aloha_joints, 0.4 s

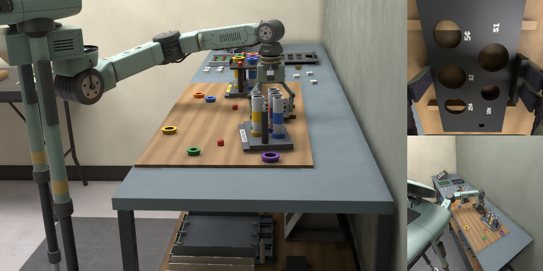R joints -23 99 83 81 82 98 66, 779 -183 22, 0 0 -100, -82 57 0, 107. Torso joints 572. Base. Camera -180 -1604 502, 43 85 -31, 89 -46 -5
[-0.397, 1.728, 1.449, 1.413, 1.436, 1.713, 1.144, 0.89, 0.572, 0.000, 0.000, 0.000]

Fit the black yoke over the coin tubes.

[-0.364, 1.805, 1.396, 1.363, 1.374, 1.785, 1.130, 0.81, 0.572, 0.000, 0.000, 0.000]
